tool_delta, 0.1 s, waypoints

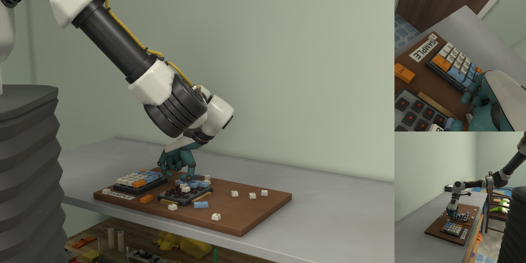R -58 437 1319, -5 100 3, -85 -6 52, 15, tips 17 26 107, 17 68 108, 7 44 74, -9 40 66, -21 39 60. Base. Camera 485, 0 22 97, 100 1 0

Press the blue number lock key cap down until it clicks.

R501501513501500500499t500500500i500500500m500500500r500500499l499500499 B500500500
